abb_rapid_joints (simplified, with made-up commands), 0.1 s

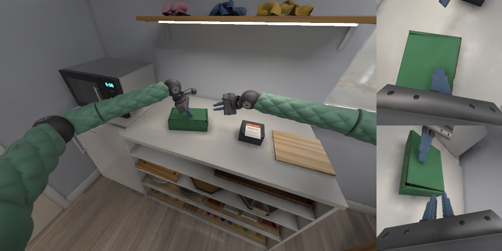R joints 81 56 -87 111 69 -31 -47, 849 -162 142, 58 60 -54, 66 5 75, 13. L joints 75 32 -75 97 82 -70 -36, 839 -16 99, 15 -44 -88, -97 8 -21, 0. Torso joints 652. Base. Head 0 38. Camera 149 -2 563, 78 0 -62, 0 -100 0
T_ROB_R: MoveAbsJ [80.8,56.1,-87.2,110.6,69.1,-31.1,-47.2], v10, fine, tool0;
T_ROB_R: g_MoveTo 13.5;
T_ROB_L: MoveAbsJ [75.1,32.1,-75.3,96.8,82.1,-70.0,-35.7], v10, fine, tool0;
T_ROB_L: g_MoveTo 0.0;
Set_torso [651.9];
Set_base [0.0,0.0,0.0];
Set_head [0.0,37.9];

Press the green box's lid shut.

T_ROB_R: MoveAbsJ [83.6,53.9,-87.9,107.8,76.8,-39.1,-47.1], v150, fine, tool0;
T_ROB_R: g_MoveTo 10.5;
T_ROB_L: MoveAbsJ [74.3,32.0,-75.8,96.4,81.5,-69.6,-36.0], v100, fine, tool0;
Set_torso [650.6];
Set_base [-0.1,0.1,0.0];
Set_head [-0.1,38.1];
